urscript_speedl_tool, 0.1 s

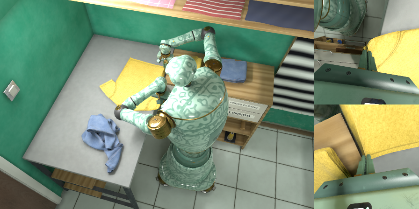R 26 1464 1277, -1 100 0, -93 -1 37, 2. L -10 1463 953, 1 100 1, -93 0 37, 2. Base. Camera 1501, -2 84 54, 100 2 0

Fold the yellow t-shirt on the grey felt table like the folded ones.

speedl(in_tool([0.001, -0.013, -0.002, 0.00, 0.00, 0.00]), a=5) # right
rq_move(255) # right
speedl(in_tool([0.001, -0.007, 0.001, 0.00, 0.00, 0.00]), a=5) # left
rq_move(255) # left
set_base([0.000, 0.000, 0.00])
